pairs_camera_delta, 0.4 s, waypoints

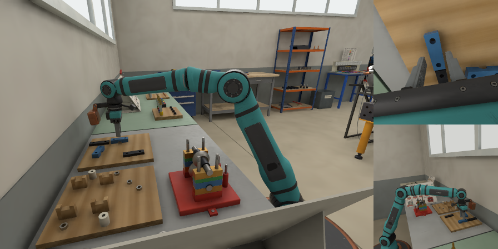R -344 43 969, 1 94 34, 25 32 -91, 38. Base. Camera 1282, -1 -94 -34

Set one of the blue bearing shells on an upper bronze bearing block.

position x=+0 y=+22 z=+7 | base forward=+0 left=+0 turn_left=+0.0
